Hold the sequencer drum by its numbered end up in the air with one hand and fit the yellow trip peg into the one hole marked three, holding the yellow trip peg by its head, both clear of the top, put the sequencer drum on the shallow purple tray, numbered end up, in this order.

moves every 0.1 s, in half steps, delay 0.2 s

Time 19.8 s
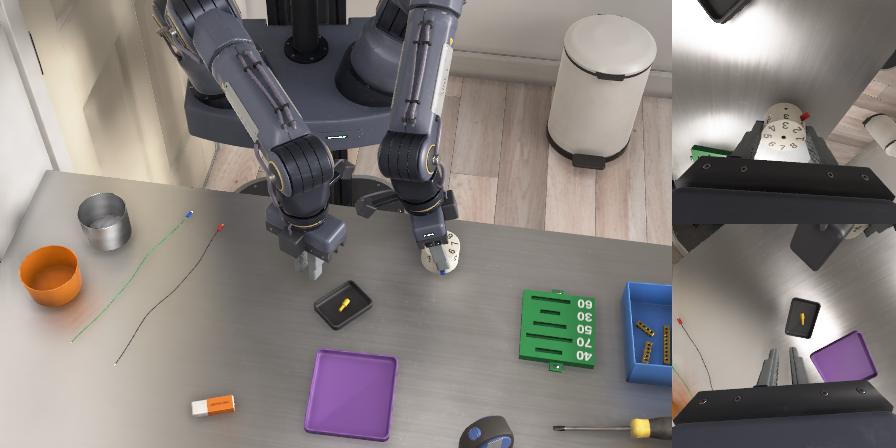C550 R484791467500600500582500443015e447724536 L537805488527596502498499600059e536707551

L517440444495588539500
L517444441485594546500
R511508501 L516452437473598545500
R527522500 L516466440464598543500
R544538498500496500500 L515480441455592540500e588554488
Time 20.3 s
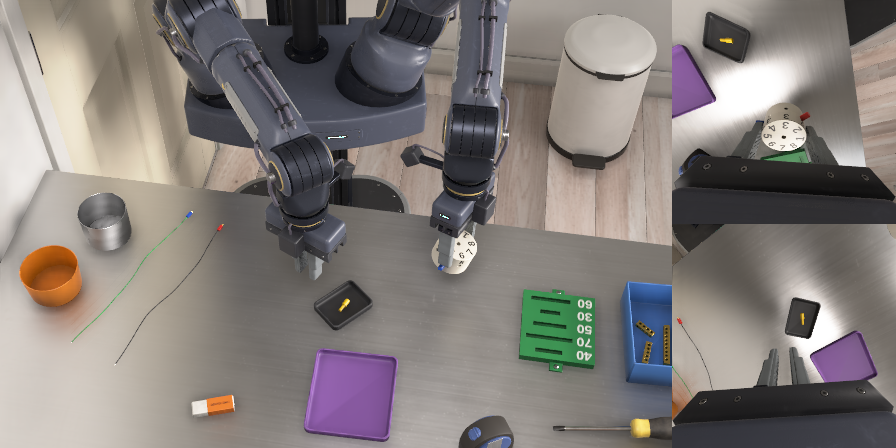C550 R484791467500600500582500443015e447724536 L541790475492599489562514577059e552707556

R555550499 L516486443448586538500
R548550500499496501500 L511490455453564529500
R527540500 L507492472465542518500
R507522502 L499494487481522509500
R499508501
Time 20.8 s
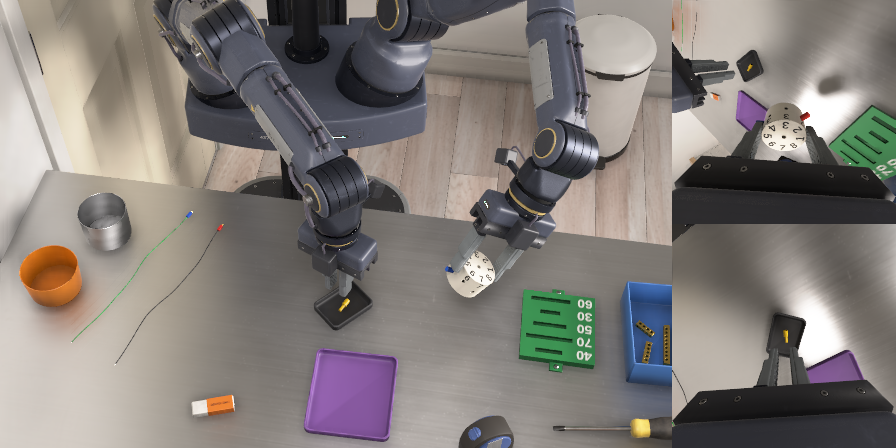C550 R495802466499600500584501445015e454731533 L545786461450582474584554508059e573719554

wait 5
L497498503
hold
hold
R502512509
R508524517
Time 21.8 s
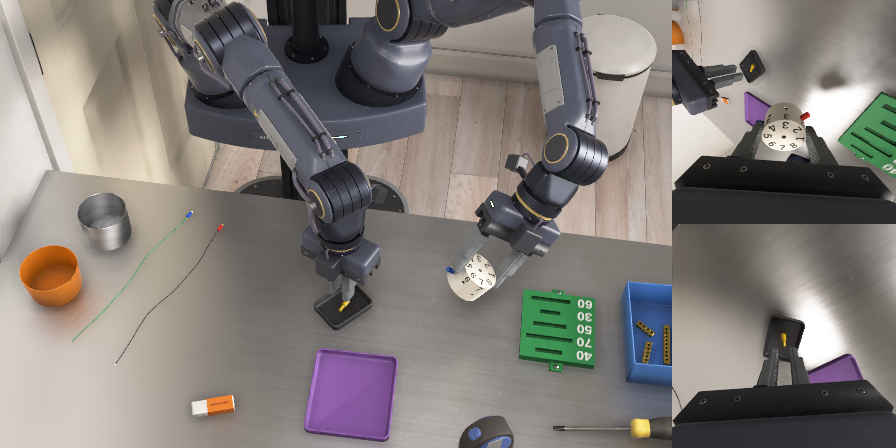C550 R496804466499600500584500445015e455733533 L545786460446580473583556500059e575722553

R512538522
R510542520
R506540513501500499500
R501524507
R499510501
